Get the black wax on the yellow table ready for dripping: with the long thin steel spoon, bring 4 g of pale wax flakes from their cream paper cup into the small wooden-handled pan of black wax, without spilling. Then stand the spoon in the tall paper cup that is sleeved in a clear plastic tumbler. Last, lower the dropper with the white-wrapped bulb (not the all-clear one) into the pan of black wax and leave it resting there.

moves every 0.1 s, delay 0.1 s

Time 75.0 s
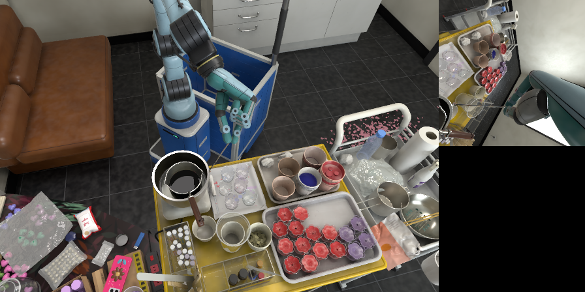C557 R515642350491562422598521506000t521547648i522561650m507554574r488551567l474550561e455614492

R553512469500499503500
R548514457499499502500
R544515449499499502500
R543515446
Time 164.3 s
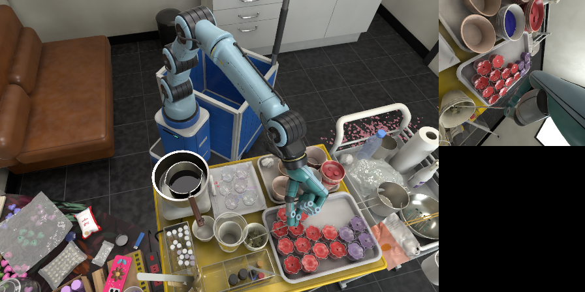C557 R556689314474554420587549505000t518546648i520560649m507554574r488551567l474550561e486630446

hold
hold
hold
hold
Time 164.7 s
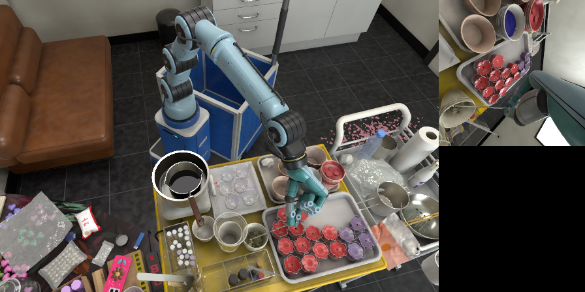C557 R556689314474554420587549505000t518546648i520560649m507554574r488551567l474550561e486630446

hold
hold
hold
hold
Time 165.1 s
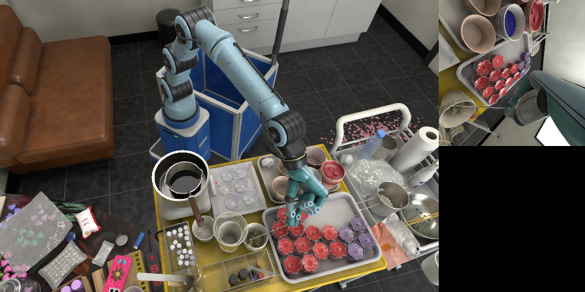C557 R556689314474554420587549505000t518546648i520560649m507554574r488551567l474550561e486630446

hold
hold
hold
hold
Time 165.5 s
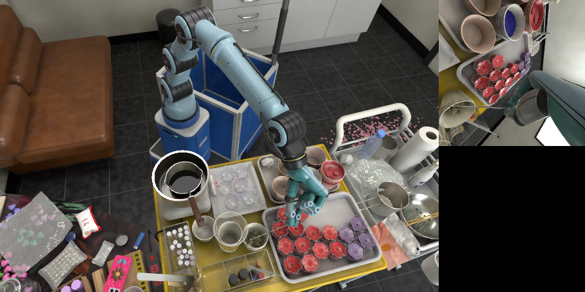C557 R556689314474554420587549505000t518546648i520560649m507554574r488551567l474550561e486630446

hold
hold
hold
hold
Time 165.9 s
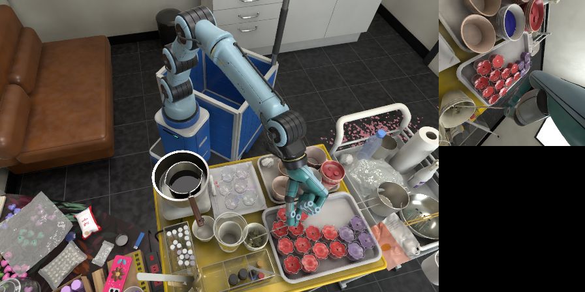C557 R556689314474554420587549505000t518546648i520560649m507554574r488551567l474550561e486630446

Rt503517494i502487495
hold
hold
hold
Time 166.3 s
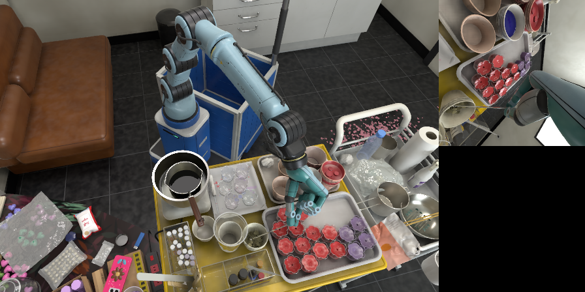C557 R556689314474554420587549505000t518546648i520560649m507554574r488551567l474550561e486630446

hold
hold
hold
hold
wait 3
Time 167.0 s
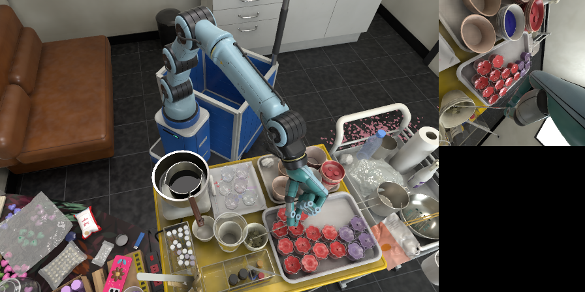C557 R556689314474554420587549505000t518546648i520559649m507554574r488551567l474550561e486630446

hold
hold
hold
hold
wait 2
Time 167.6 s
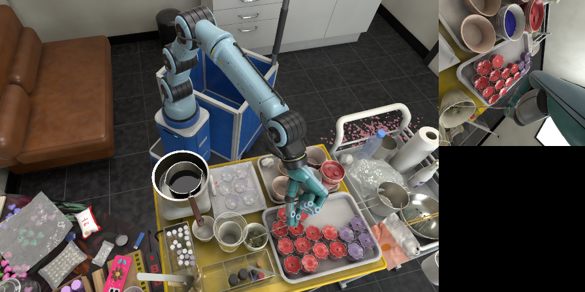C557 R556689314474554420587549505000t518546648i520559649m507554574r488551567l474550561e486630446

hold
hold
Ri502489496
hold
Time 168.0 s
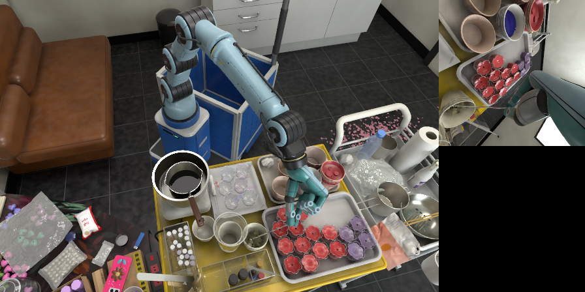C557 R556689314474554420587549505000t518546648i520559649m507554574r488551567l474550561e486630446

hold
hold
hold
hold
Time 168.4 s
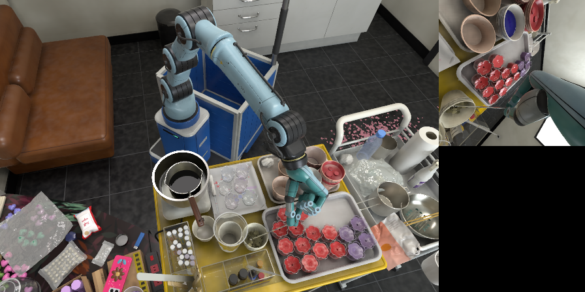C557 R556689314474554420587549505000t518546648i520560649m507554574r488551567l474550561e486630446

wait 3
R502501500500500502500
R505502501500500505500
R507503501499500507500
R508503501499500508500
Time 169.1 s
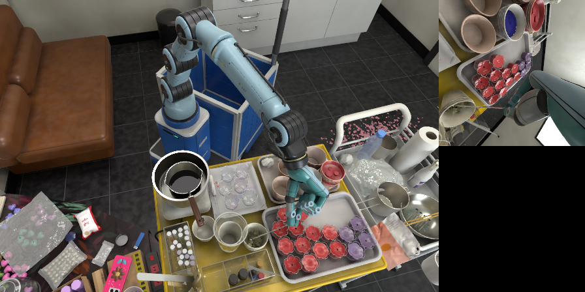C557 R557690314473553420586551506000t518546648i520560649m507554574r488551567l474550561e487630445

R508504501499500508500t503518493
R507504501499500508500
R505503501
hold
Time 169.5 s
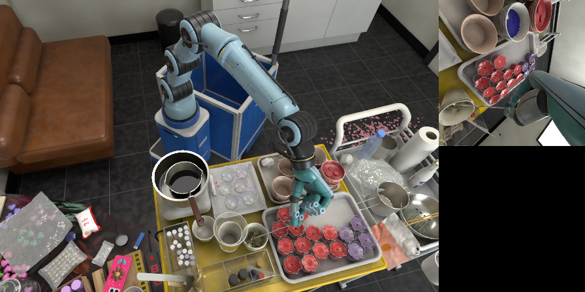C557 R559691314469550419581558505000t519546648i520560649m507554574r488551567l474550561e490632444

hold
hold
R500500500
hold
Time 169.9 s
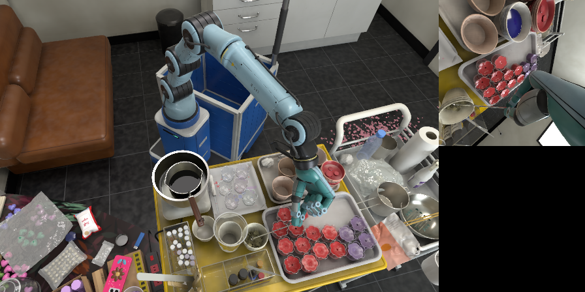C557 R560691314468549419580560505000t519546648i520560649m507554574r488551567l474550561e491633444

hold
hold
hold
R500501501
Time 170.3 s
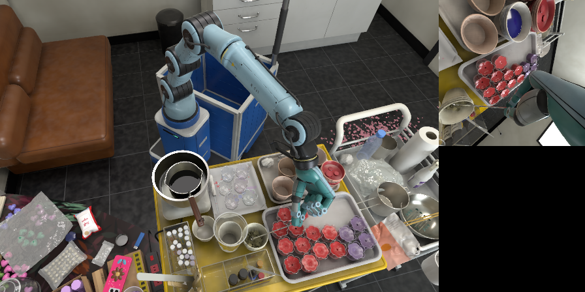C557 R560691314468549419579560505000t519546648i520560649m507554574r488551567l474550561e491633444

hold
hold
hold
hold
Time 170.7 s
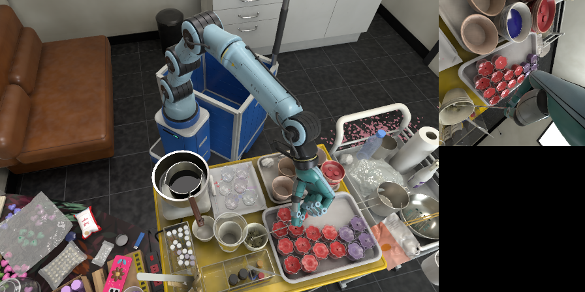C557 R560691314468549419579560505000t519546648i520560649m507554574r488551567l474550561e492633444

hold
hold
hold
hold
